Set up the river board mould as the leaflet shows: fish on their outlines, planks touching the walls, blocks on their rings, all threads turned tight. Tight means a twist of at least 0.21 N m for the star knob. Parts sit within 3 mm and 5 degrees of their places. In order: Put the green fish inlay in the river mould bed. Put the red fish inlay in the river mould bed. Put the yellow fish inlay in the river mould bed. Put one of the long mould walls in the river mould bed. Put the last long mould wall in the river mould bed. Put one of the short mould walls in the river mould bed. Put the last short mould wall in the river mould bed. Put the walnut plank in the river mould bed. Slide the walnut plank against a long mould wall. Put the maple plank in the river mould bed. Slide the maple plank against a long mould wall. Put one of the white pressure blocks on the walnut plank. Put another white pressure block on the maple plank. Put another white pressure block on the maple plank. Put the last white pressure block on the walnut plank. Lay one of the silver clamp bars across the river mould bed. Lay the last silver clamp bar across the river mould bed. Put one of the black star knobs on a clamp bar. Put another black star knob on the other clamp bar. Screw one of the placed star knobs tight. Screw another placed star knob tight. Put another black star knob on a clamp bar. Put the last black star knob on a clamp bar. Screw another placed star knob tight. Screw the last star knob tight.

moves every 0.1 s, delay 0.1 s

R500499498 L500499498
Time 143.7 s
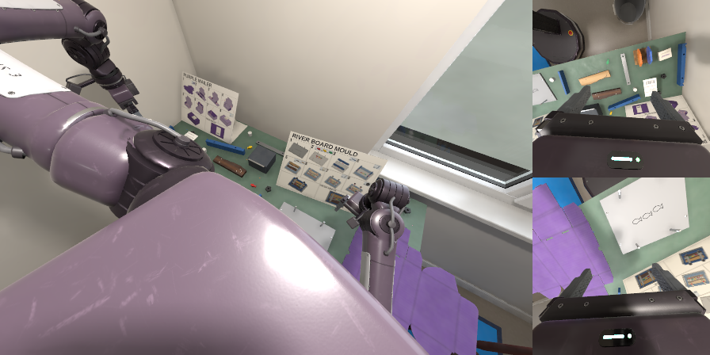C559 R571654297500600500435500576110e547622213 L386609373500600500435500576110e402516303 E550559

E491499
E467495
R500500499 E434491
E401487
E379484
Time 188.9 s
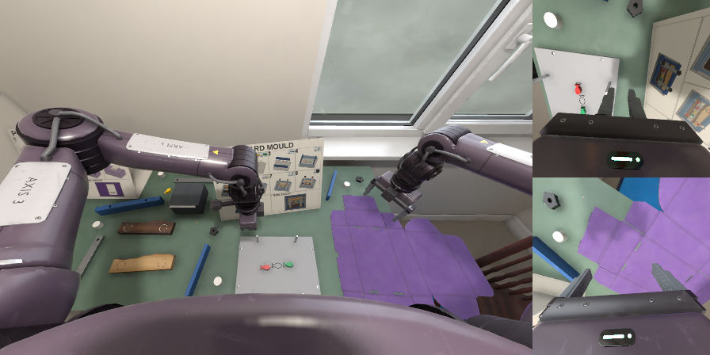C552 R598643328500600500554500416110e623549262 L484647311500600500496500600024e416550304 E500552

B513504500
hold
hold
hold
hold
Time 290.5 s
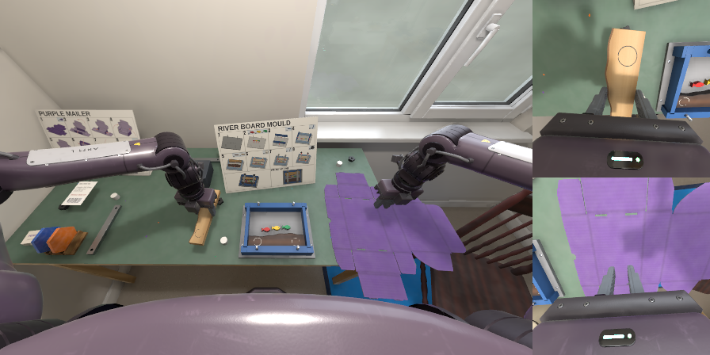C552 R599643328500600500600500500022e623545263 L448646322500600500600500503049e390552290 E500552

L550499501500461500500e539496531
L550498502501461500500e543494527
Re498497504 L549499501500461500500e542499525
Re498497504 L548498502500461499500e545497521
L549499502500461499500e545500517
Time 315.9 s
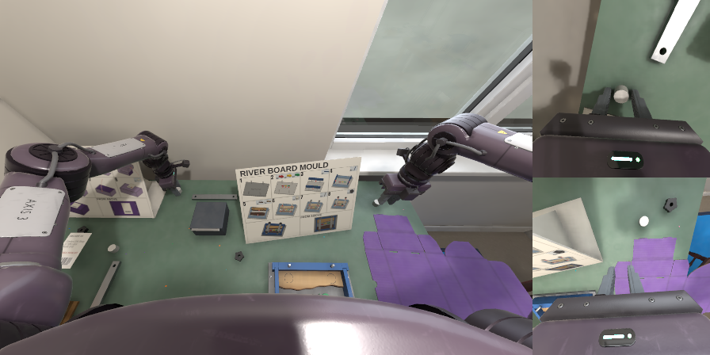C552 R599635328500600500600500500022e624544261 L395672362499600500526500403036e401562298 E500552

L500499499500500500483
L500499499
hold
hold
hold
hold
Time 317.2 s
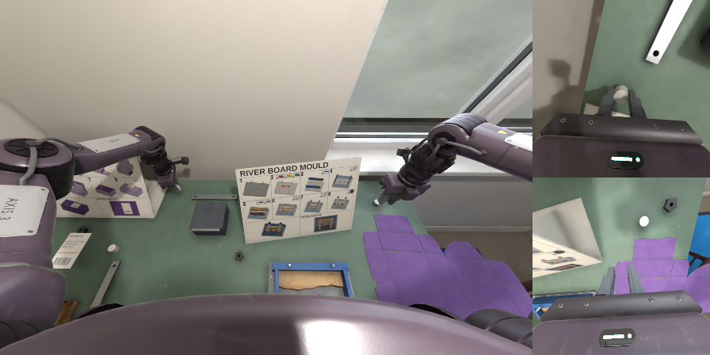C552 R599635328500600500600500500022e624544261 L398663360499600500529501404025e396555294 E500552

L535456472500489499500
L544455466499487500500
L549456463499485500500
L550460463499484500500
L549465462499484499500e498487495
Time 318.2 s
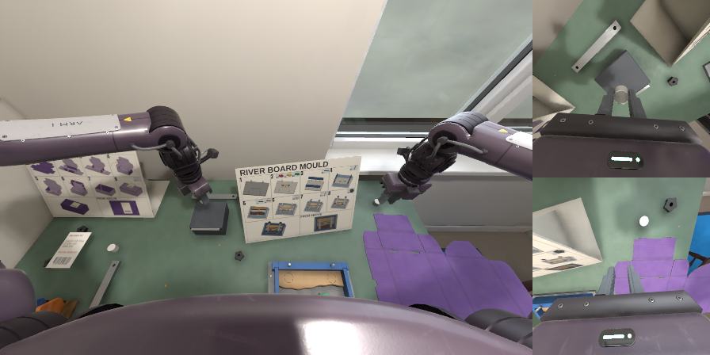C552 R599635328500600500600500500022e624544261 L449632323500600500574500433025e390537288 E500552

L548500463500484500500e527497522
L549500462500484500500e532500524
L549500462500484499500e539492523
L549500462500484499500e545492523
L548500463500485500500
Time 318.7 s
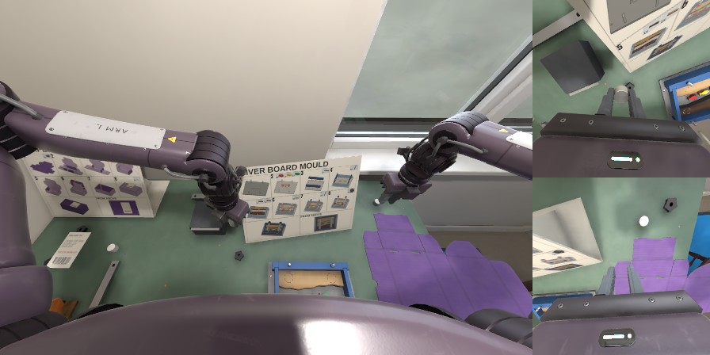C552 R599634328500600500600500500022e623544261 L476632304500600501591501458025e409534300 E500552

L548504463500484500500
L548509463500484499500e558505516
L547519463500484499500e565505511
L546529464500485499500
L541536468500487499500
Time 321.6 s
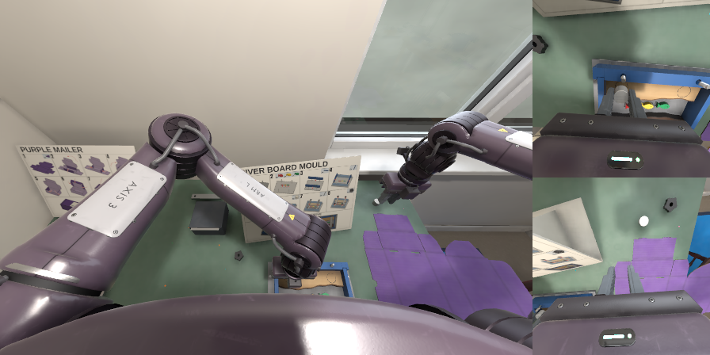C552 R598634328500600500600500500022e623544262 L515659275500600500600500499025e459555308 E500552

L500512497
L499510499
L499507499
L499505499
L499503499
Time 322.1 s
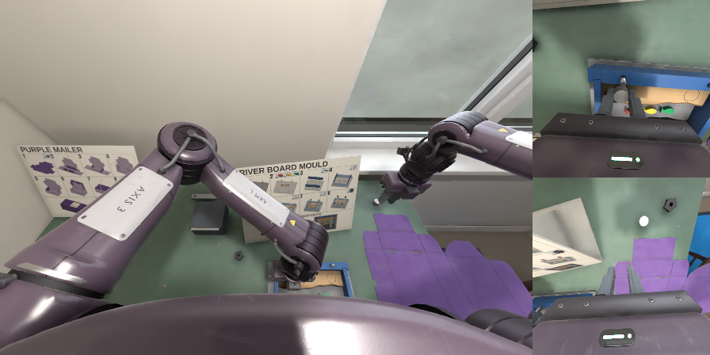C552 R598634328500600500600500500022e623544262 L515664274500600500600500499025e460559307 E500552

hold
hold
L499500499501499500510
L499500499501499500507
hold
hold
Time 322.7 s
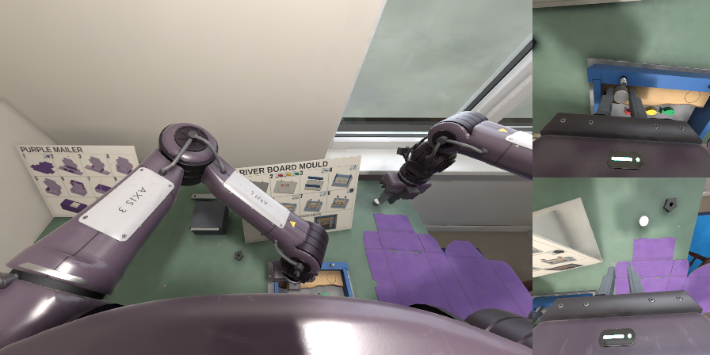C552 R598634328500600500600500500022e623544262 L515664274500600500600500500035e460559307 E500552

hold
hold
hold
hold
R501499502500500500515 L499495500
R505499506 L499489500
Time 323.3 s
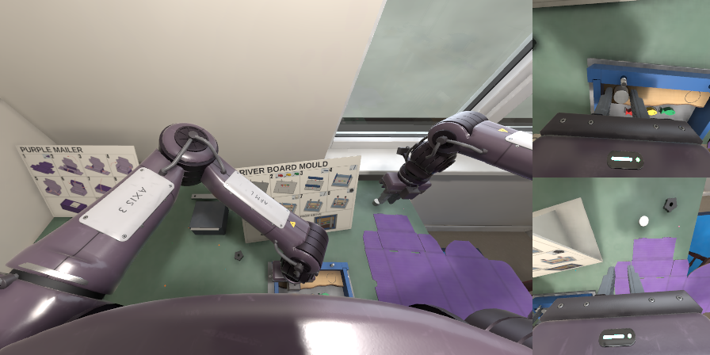C552 R598634328500600500600500500022e623544262 L515663274500600501600500500032e460558307 E500552

R513500516 L496477500
R522502526 L491466502500499500500
R526511531 L477462508500496500500
R527520532 L463463513500494500500
R522528527 L451473517500492500500
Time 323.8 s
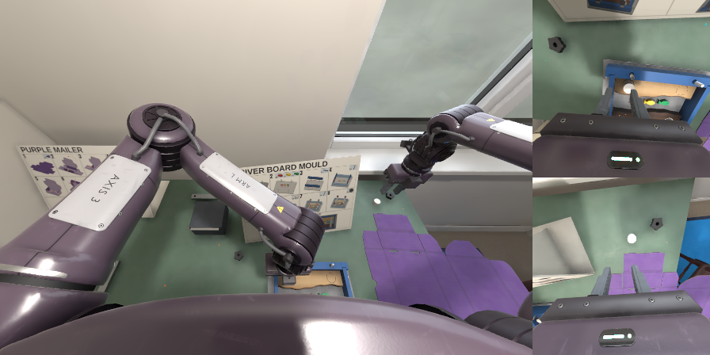C552 R610640342500600500600500500037e617544273 L505646278500600501600500505032e446548310 E500552

R516534520 L444485519499491500500e434482498
R509536510 L440494520499490500500
R504535503 L441498520500490500500
R501529499 L441500519500490501500
R499522499 L441500519500490501500
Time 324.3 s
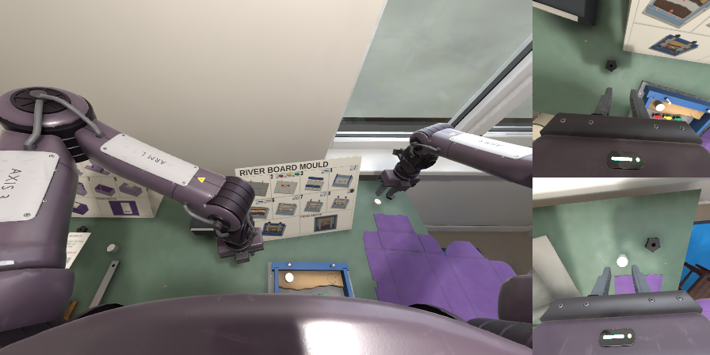C552 R616658348500600500600500500037e612552283 L475643289500600500597500523032e409542302 E500552

R499514499 L441499520500490500500e438495461
R499506499 L441499521500491500500e444496456
L441500521501491500500e453500454
L441500521501490501500
L441500520500490501500
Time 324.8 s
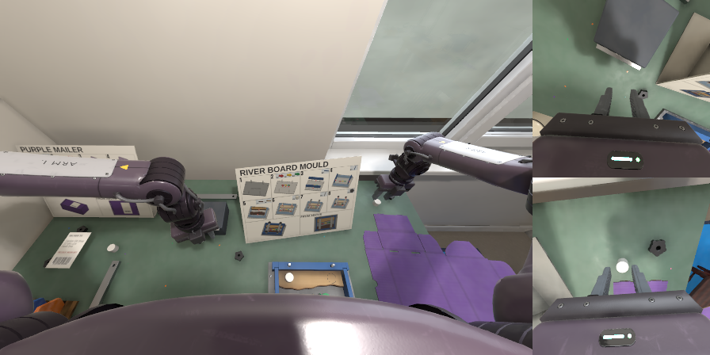C552 R616663349500600500600500500037e611554284 L443643300500600501591499541032e380542277 E500552

L441500520500490500500
L441499521500490500500
L442499521500490501500
L444500520500491501500
L448500518500491501500
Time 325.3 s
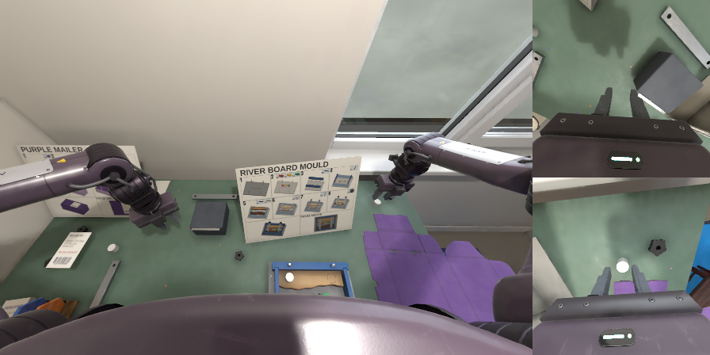C552 R616663349500600500600500500037e611554284 L411643312500600500582500557032e370547257 E500552

L458499515501493500500
L469499510501495500500
L482499505500497501500
L492499502500498501500
R500500499
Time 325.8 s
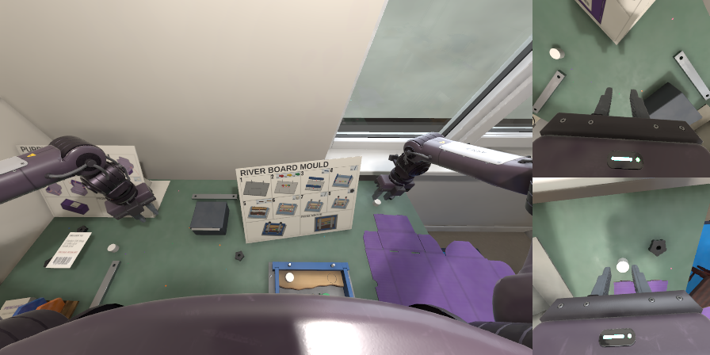C552 R616663349500600500600500500037e611554284 L396643317500600500577500564032e369548253 E500552

hold
L500500499
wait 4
L501499499
hold
hold
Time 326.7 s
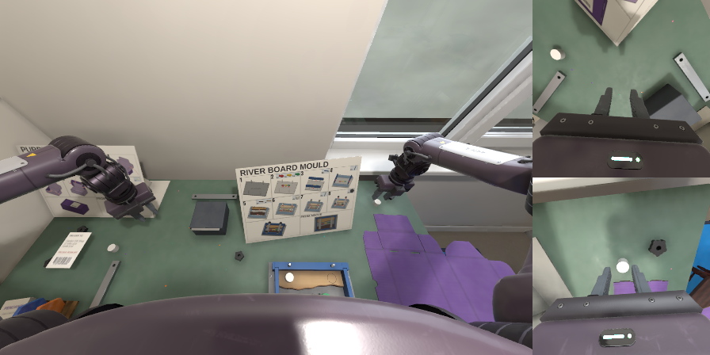C552 R616663349500600500600500500037e611554284 L396643317500600500577500564032e368548253 E500552

hold
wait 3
R501505497
R502511496
R502518496
R501520498
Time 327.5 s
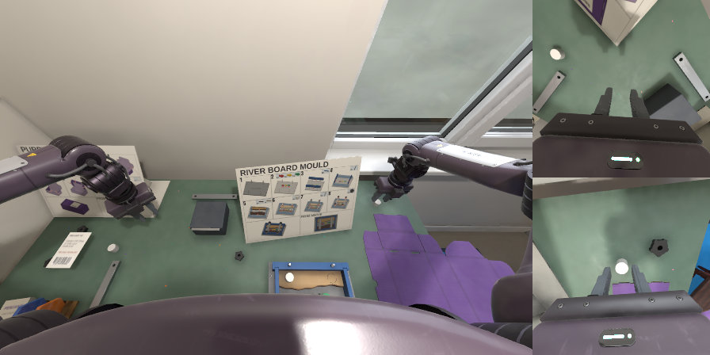C552 R617668348500600500600500500037e611557285 L396643317500600500577500564032e368548254 E500552

R500514499
R499505499
R500501499
hold
hold
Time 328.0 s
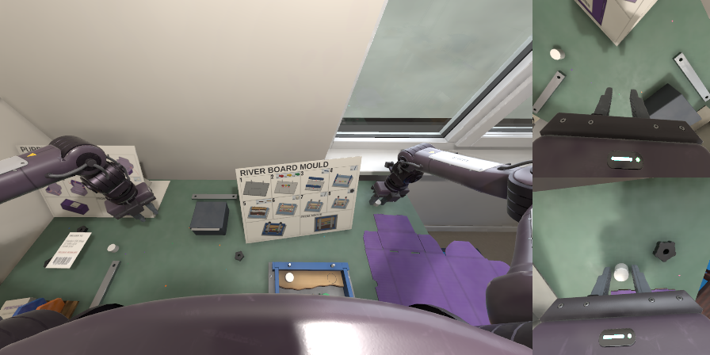C552 R617672348500600500600500500037e609559286 L396643317500600500577500564032e368548253 E500552

R500499499500500500483
hold
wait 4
R500499498500500500494
hold
R500499499
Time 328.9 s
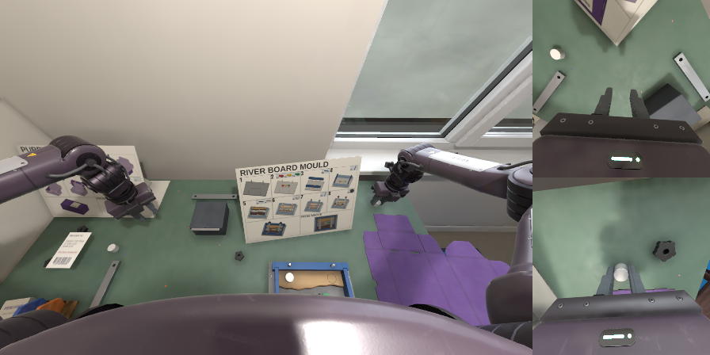C552 R617672348500600500600500500025e609559285 L396643317500600500577500564032e368548253 E500552

hold
hold
R500495499
R500489497
R499478491
R499469483
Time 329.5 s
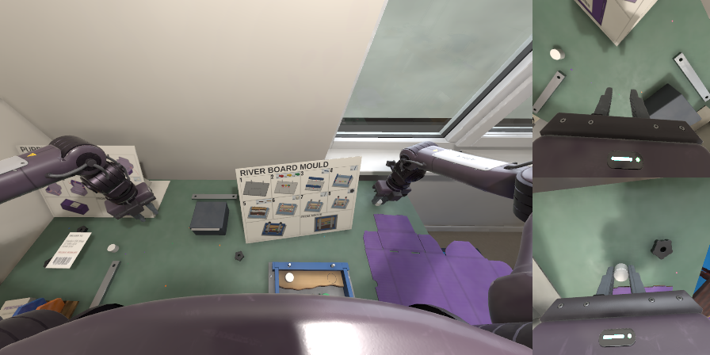C552 R617667346500600500600500500025e612556282 L396643317500600500577500564032e368548253 E500552

R500469475
R500476472
R500487479
R500496488
R499500495
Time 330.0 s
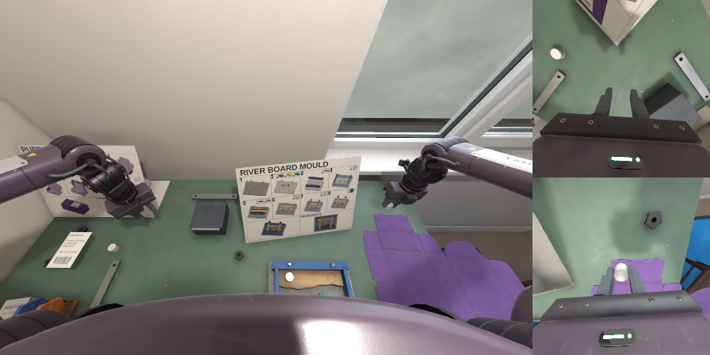C552 R617657336500600500600500500025e620551271 L396643317500600500577500564032e368548254 E500552

hold
hold
hold
B499500500
B491500501
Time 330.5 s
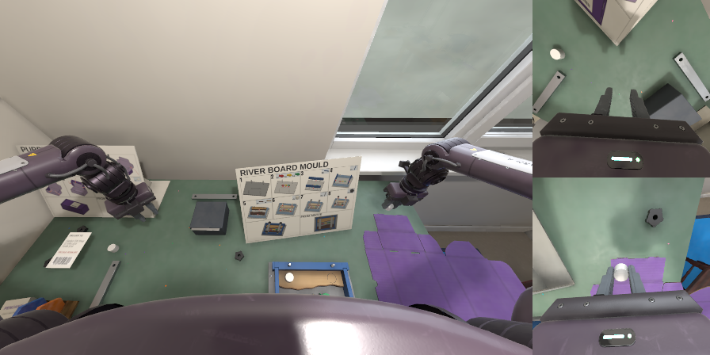C552 R617657335500600500600500500025e620551270 L396643317500600500577500564032e368548254 E500552

B477501502
R500497496 B462501503
B451501504
B446501504
B448501504
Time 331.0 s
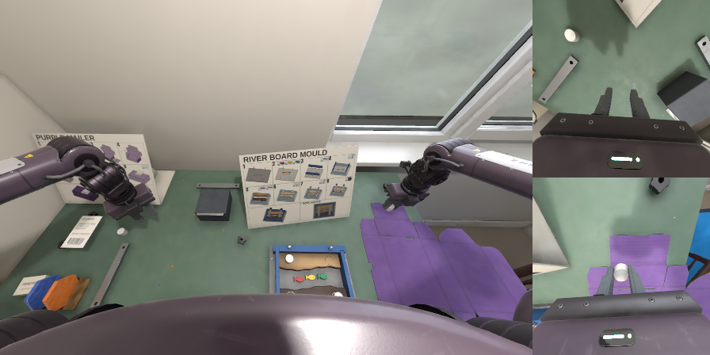C552 R617656335500600500600500500025e621551269 L396642317500600501577500564032e368548253 E500552

B456501503
B469501503
B485500501
hold
hold
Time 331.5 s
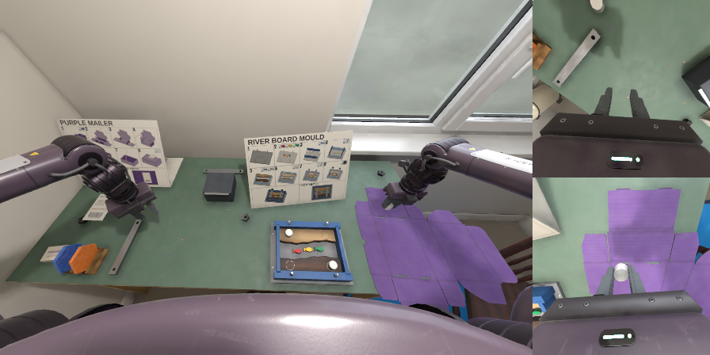C552 R617657336500600500600500500025e620551272 L396643318500600500577500564032e369548256 E500552

hold
hold
hold
hold
hold
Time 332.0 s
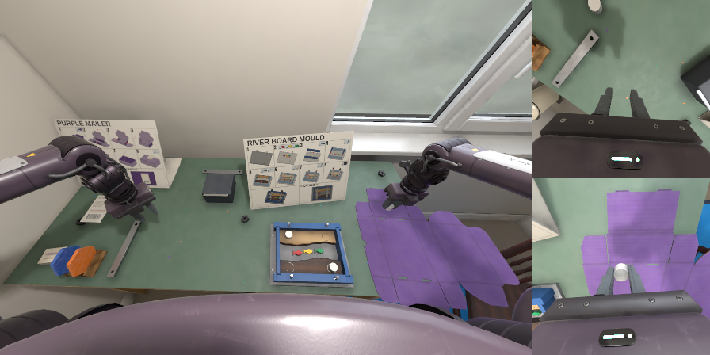C552 R617657335500600500600500500025e621551270 L396643317500600501577500564032e368548254 E500552

hold
hold
R496494497
R490487494
R476481489
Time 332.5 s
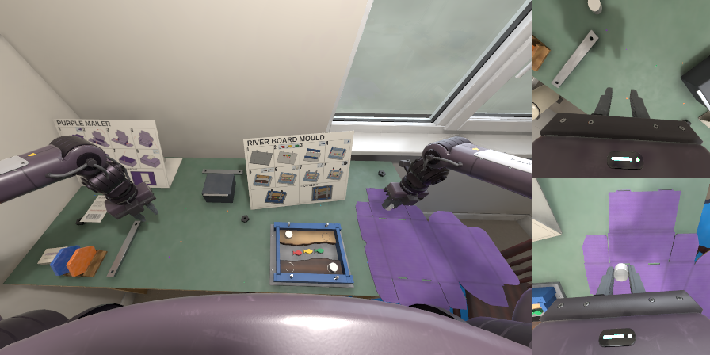C552 R615654334500600500600500500025e621550268 L396643317500600500577500564032e368548253 E500552

R462479483
R450486479
R443494476
R441499475499501500500
R441500475e493497515
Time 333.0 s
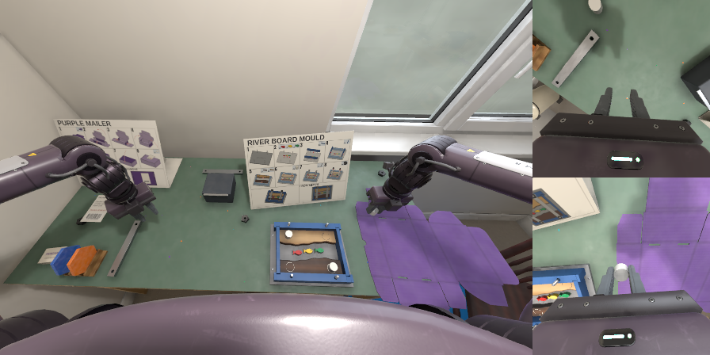C552 R588648323501600500600499499025e623550265 L396643317500600500577500564032e369548254 E500552

R441500475
R443500475
R448503477
R456506481500501501500
R468514486
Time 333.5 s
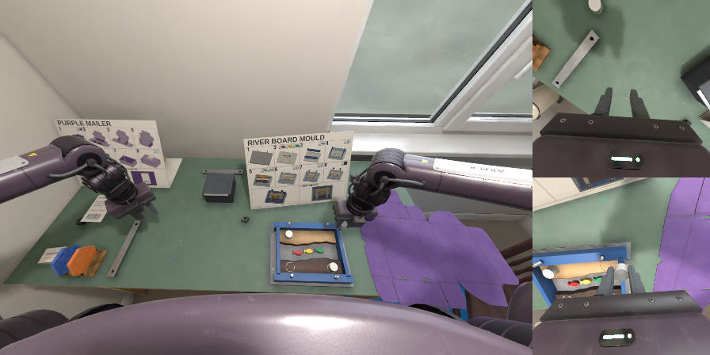C552 R559650311501600500600499498025e617550278 L396643317500600500577500564032e369548254 E500552

R480520491e487507519
R491516495
R498508498
R501503499
R501501499
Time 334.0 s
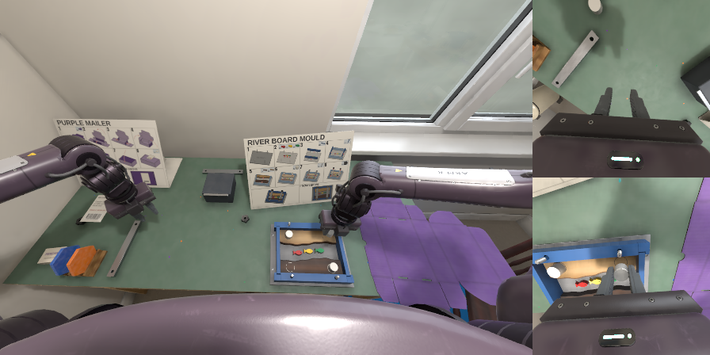C552 R553657308500600500600500498025e613552282 L396643317500600500577500564032e369548254 E500552

hold
hold
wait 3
R502500500
hold
hold
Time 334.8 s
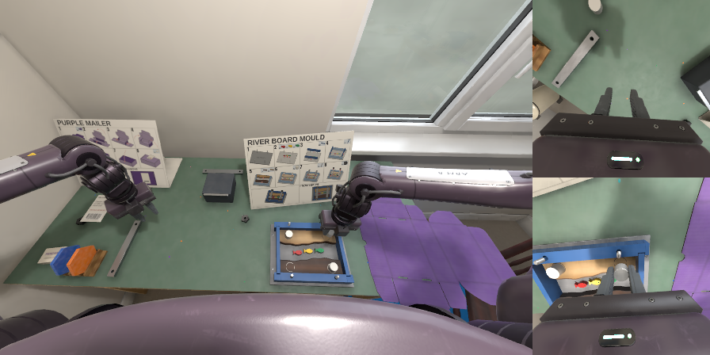C552 R554657309500600500600500498025e613552282 L396643317500600500577500564032e369548254 E500552

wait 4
R499504499
R499508499501500500500
R500512498
R500513499
R500511499
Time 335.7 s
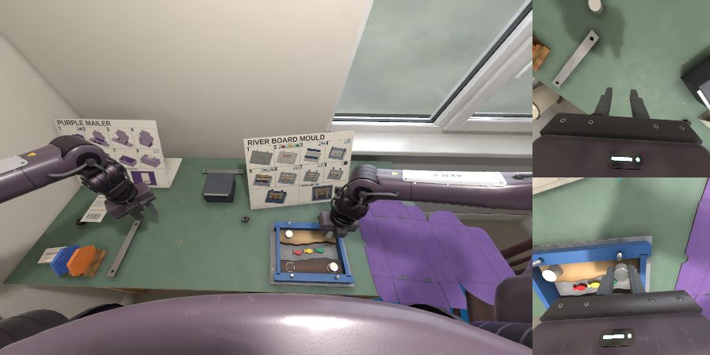C552 R553661309500600500600500498025e612555283 L396643317500600500577500564032e369548254 E500552

R500507499
R500504499
R501503499
hold
hold
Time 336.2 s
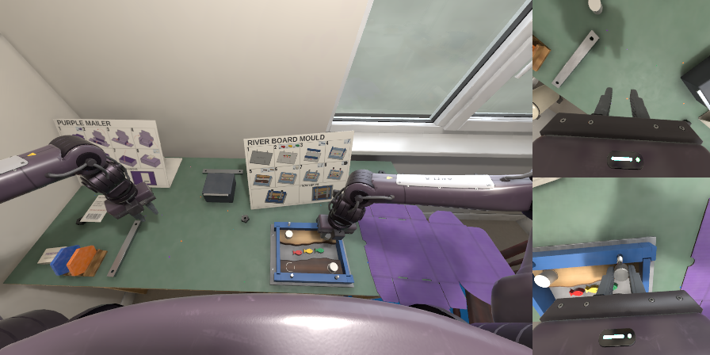C552 R553664309500600500600500498025e611556284 L396643317500600500577500564032e369548254 E500552

R501501499500500500510
R501501499500500500507
hold
hold
hold
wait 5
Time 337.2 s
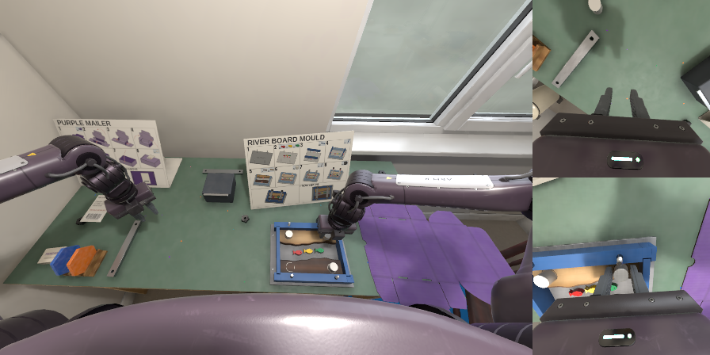C552 R553665309500600500600500498032e611556284 L396643317500600500577500564032e369548254 E500552

R501496499 L498499500500500500505
R501491499 L492499503
R502480500 L480500508
R505470501 L469503513
R516463506e511482485 L458511518
